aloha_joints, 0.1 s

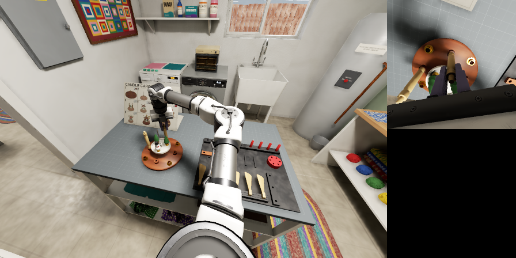R joints 9 99 -93 78 -81 89 39, 763 300 955, 1 0 -100, 50 -87 0, 17. Torso joints 642. Base. Camera 252 18 1441, 73 16 -66, 21 -98 0
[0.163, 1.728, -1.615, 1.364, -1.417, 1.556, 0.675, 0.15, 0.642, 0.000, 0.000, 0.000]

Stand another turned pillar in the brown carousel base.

[0.162, 1.725, -1.617, 1.364, -1.418, 1.553, 0.675, 0.25, 0.642, 0.000, 0.000, 0.000]
